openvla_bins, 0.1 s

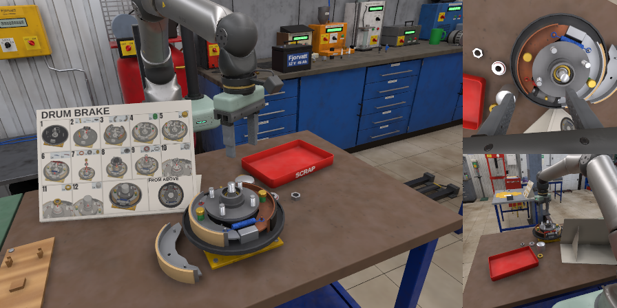R 23 -19 648, 6 89 45, -65 38 -66, 66. Camera 487, -6 -89 -44

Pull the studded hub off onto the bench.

123 142 127 129 146 137 152
